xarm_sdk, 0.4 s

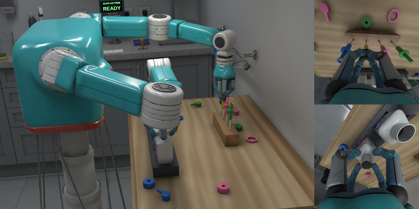R 310 -181 150, 1 0 -100, 100 -3 1, 40, tips 0 -26 123, 27 0 123, 0 27 123, -27 0 123. L 573 61 165, 0 -1 -100, 74 -67 0, 5, tips 0 8 124, 9 0 124, 0 -11 124, -9 0 125. Base. Camera 209 -1342 730, 7 92 -38, 99 -9 -5
right.set_servo_cartesian([309.8, -181.3, 149.7, 179.3, -0.2, 88.0])
right.set_gripper_position(270)
right.move_thumb(0.0, -26.4, 123.0)
right.move_index(26.8, 0.0, 122.8)
right.move_middle(0.0, 27.0, 123.1)
right.move_ring(-26.6, 0.0, 122.9)
left.set_servo_cartesian([572.7, 60.6, 165.4, 179.8, 0.3, 48.1])
left.set_gripper_position(36)
left.move_thumb(0.0, 7.6, 124.5)
left.move_index(9.1, 0.0, 124.5)
left.move_middle(0.0, -11.2, 124.4)
left.move_ring(-9.3, 0.0, 124.6)
base.move(0.0, 0.0, 0.0)

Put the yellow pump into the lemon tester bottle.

right.set_servo_cartesian([309.9, -182.3, 162.5, 179.3, -0.2, 88.0])
right.set_gripper_position(271)
right.move_thumb(0.0, -26.7, 123.5)
right.move_index(27.0, 0.0, 122.8)
right.move_middle(0.0, 27.2, 123.0)
right.move_ring(-26.7, 0.0, 122.5)
left.set_servo_cartesian([572.8, 60.9, 180.2, 179.8, 0.3, 48.1])
left.set_gripper_position(0)
left.move_thumb(0.0, -7.0, 115.7)
left.move_index(-8.7, 0.0, 112.5)
left.move_middle(0.0, 9.3, 111.6)
left.move_ring(11.5, 0.0, 111.8)
